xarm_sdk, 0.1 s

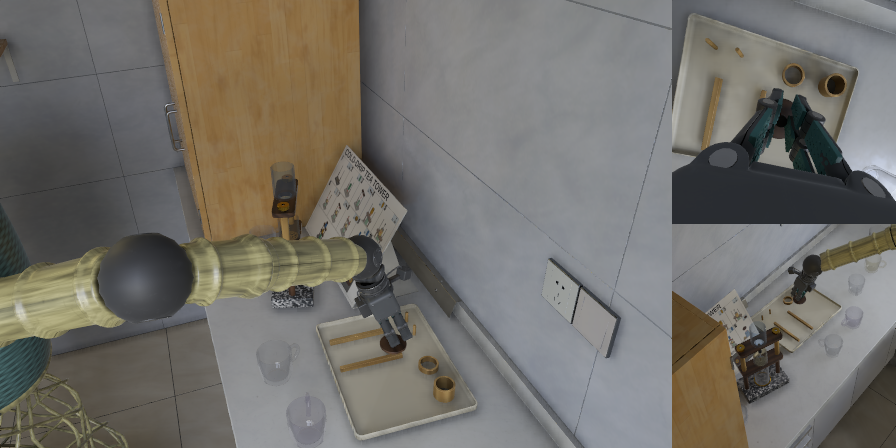R 915 -289 904, 35 -3 -94, -7 -100 0, 15. Camera 519 -1140 1775, 26 81 -53, 94 -33 -4
arm.set_servo_cartesian([914.8, -288.7, 904.1, 179.8, -20.3, -4.2])
arm.set_gripper_position(111)

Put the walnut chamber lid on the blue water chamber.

arm.set_servo_cartesian([910.0, -275.3, 953.8, 179.8, -20.2, -3.5])
arm.set_gripper_position(66)
